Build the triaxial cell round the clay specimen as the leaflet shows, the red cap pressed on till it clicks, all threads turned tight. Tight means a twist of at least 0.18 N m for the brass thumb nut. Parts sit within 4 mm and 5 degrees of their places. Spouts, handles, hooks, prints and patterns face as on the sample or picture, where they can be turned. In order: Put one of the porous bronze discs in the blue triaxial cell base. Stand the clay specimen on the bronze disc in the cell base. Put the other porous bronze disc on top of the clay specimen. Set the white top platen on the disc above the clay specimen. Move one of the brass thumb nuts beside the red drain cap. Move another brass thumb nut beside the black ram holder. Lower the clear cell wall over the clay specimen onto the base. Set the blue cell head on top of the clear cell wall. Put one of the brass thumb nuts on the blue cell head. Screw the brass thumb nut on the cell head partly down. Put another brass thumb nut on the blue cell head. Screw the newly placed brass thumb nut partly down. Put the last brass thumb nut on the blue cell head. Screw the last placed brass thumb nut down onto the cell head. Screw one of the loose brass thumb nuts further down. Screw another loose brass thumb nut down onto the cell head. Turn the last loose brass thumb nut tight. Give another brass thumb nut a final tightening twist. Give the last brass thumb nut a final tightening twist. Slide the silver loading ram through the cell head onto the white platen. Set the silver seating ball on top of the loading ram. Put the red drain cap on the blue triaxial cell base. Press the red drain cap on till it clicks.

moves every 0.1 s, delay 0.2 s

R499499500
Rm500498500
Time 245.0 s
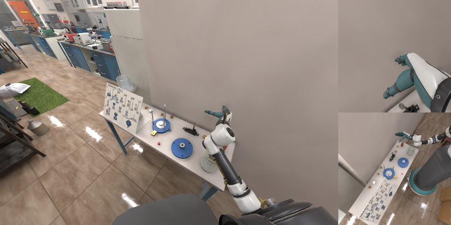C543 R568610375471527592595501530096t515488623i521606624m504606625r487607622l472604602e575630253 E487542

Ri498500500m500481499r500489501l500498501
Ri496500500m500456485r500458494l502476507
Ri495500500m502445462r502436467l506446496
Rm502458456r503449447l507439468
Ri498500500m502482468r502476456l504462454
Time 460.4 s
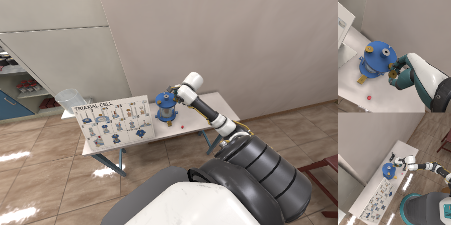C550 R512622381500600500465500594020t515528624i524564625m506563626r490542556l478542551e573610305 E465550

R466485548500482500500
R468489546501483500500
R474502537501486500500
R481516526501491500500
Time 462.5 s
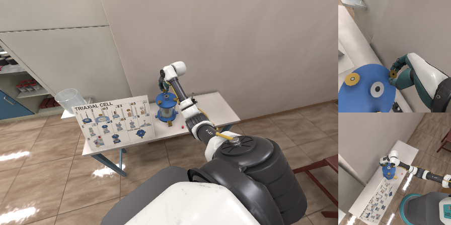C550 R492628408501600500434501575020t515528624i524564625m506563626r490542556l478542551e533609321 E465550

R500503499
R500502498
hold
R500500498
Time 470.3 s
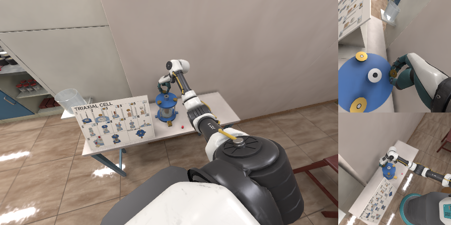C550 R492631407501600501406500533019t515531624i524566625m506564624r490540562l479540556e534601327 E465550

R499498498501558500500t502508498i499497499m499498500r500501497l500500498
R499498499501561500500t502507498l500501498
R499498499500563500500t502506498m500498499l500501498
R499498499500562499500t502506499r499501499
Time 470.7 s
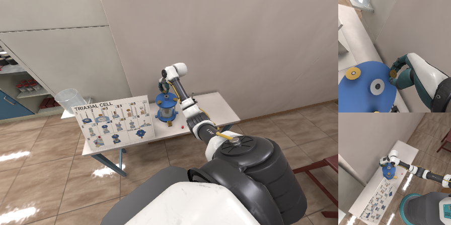C550 R492631407501600500434501575021t514530624i524566625m506565625r490540559l479540553e533610320 E465550

R499498499500562499500t502508498r499502499
R499497499500563499500t501505499i500498500r500501500
R500497499500563499500t500501500i500499500m499500500r501499500
R499497499500554499500t500498500i500502500m500502500
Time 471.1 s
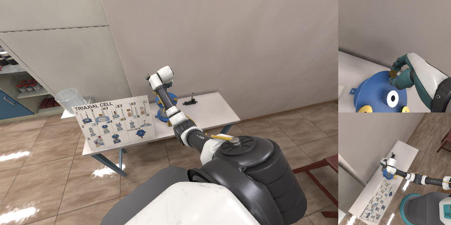C550 R492631408500600499510501600021t515529624i524566625m506565625r490542557l478541552e517613315 E465550

R499497499500533498500t500496500i500504500m500504500
R499497498500505499500i500504500m500504500l500500501
R500498498500473499500i500502500
R501499498500451500500t500498500r500499502l500499503
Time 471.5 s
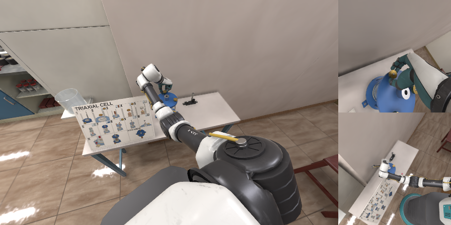C550 R492631408500600499570501571026t514527624i524567625m506567625r491541557l478541552e504603318 E465550

R501498498500440500500m500501500r499501505l500499504
R500498498501438500500t501499500r499500505
R500498499501438500500i500501500r500499504l500500503
R499498499500438500500r500499503
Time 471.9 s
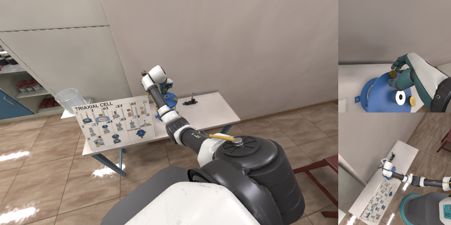C550 R492631408501600499527501596031t514524624i524570625m506569625r491540559l478540554e513611315 E465550

R499497499500438501500l500500502
R499498498499439501500t500505500i500495500m500496500r500501503l501499503
R500498498499441501500i500495500
R500497499500452501500i500495500m500496500
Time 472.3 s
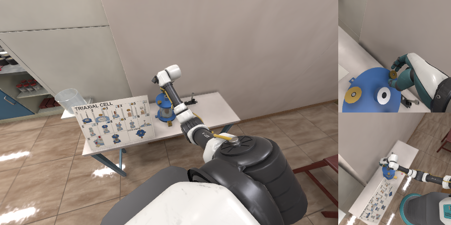C550 R491631408502600500449501586032t515524624i524570625m506570625r490540564l478540557e529611318 E465550

R500497499500489501500t500503499i500499499m500499499
R499498499500527501500t500514496i499495498m500496498r500500498l500500498
R499498498500552501500t501523492i498491497m500492496r500500497
R499497498500560501500t503528489i498488496m500489495l501500497
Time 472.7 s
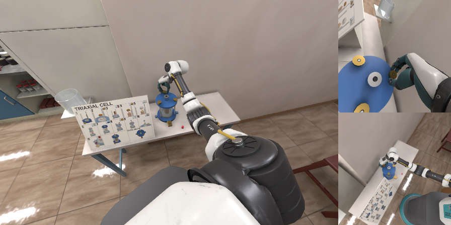C550 R491631408501600501410501544024t516527625i524565625m506566625r490540566l479539560e534604325 E465550

R498497499500563500500t504528489i498487496r500500497l501501497
R498497499500563500500i498485496m500488496r500500497
R498497499500563499500t504526490i498486496l500500498
R498497499500563499500t503521493i499489497m499491497r500500498l500500498
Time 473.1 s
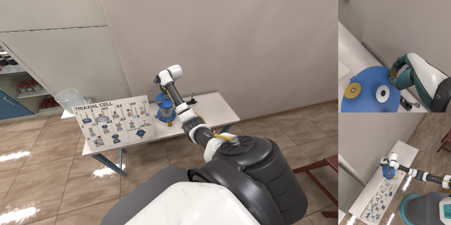C550 R491631408500600499462501593019t515530623i523565624m506564623r490540563l479539557e527613317 E465550

R498497499500563499500t501508498i500496499m500497499r499500500l501500500
R499497499501558499500t500499500i500501500m500501500r500500501l500500501
R499497499501522499500t500497500i500503500m500503500
R499497499500478499500i499504500m500503500
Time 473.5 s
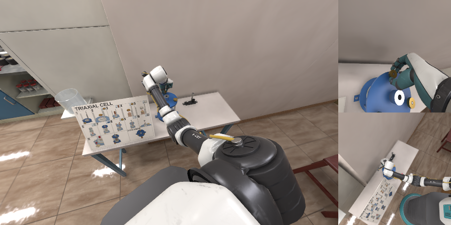C550 R492631408500600499541501591020t514530624i524564625m506564624r490540560l479540554e510609315 E465550

R500498498500448500500m500502499
R501497498500440500500i500500499
R501498498500439500500i500499500
R499498499500438500500t500498500r500500501
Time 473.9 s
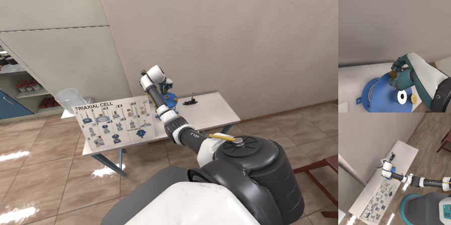C550 R492631408500600499535501594026t514527624i523568625m506567624r491540562l479540556e511610315 E465550

R499499499500437500500t500498500l500500501
R499498499500438501500t501503501i501498501m500499502r499500504l500499504
R500498499500440501500t501503501i501497501
R500497499499443501500t501504500m500498501
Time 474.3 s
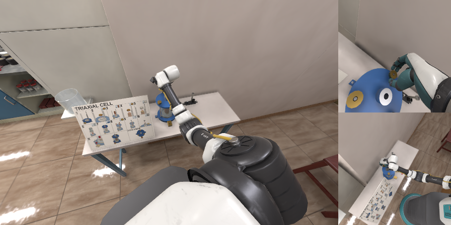C550 R491631408502600500456501590027t514525624i523568625m506568623r491540562l479540556e528612317 E465550

R500497499500458501500t500504499i500498499m500499500r500500501
R500497499500478501500t499502499i500499499
Rt499503500m500498501
Rt500504499i500499500m500499500
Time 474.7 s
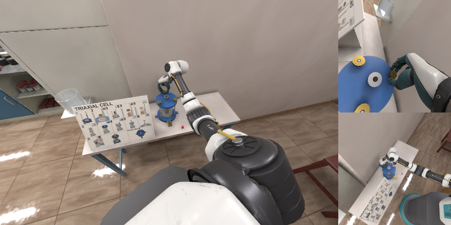C550 R491631408501600501407501538024t516527625i524564626m506566625r490540566l478539560e533602326 E465550

Rt500512497i499495499m500496498r500500498l501501498
R499498499499506500500t501518495i499492498m500493497r500500497
R499498499499525500500t501515496i499493498m500495498l501500497
R499498499500544500500r500500497l501500497
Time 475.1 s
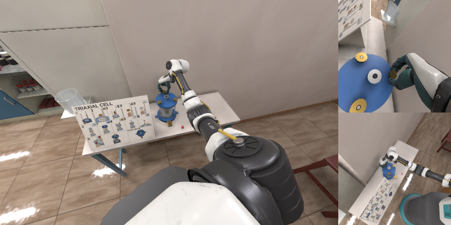C550 R492631408501600501406500533022t516528624i524564625m506565625r490540566l479539559e534601327 E465550

R499498498501556500500t500512497i499495499r500500497
R499498498501561500500t500511497i499496499m500497499l500500498
R499498499500562500500t500509498r500500497l500500498
R499498499500563499500t501507498i499497499m500498499l500500498
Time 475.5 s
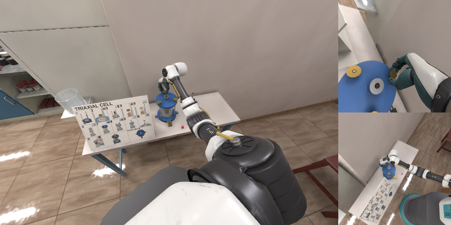C550 R491631408501600500430501572020t516528624i524563625m506564625r490540562l479539556e533609321 E465550

R499498499500563499500t501506499r500501497l500501498
R499498498500563499500t501505499i500498500m500499500r500501499
R500498498500563499500t500502500i500499500m500499500r500500501l500500501
R500497498500559499500t500499500i500501500m500501500
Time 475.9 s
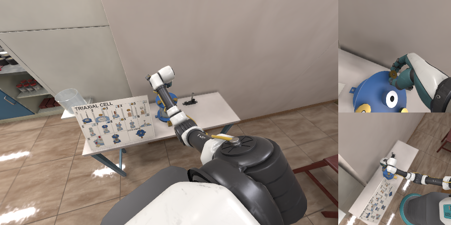C550 R491631408500600499504501600021t515528624i524563625m506565625r490540559l479540553e518613315 E465550

R500498498500540499500t500497500i500503500m500503500
R500499498500514499500t500495500i500504500m500504500
R501500498500481499500
R501499498500456500500i500503500m500501500r500500501l500500501
